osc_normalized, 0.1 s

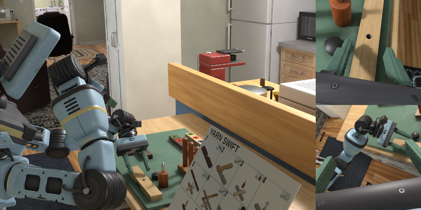R 397 -198 366, 60 63 -50, 48 -78 -41, 110. L 555 -122 56, -8 -78 -62, -99 11 -1, 51. Base. Camera -16 -1367 682, 45 85 -28, 88 -47 -3

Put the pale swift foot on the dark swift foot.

[0.000, 0.000, 0.000, 0.000, 0.000, 0.000, -1.00, 0.001, -0.003, -0.037, 0.000, 0.000, 0.000, 0.08, 0.000, 0.000, 0.000]
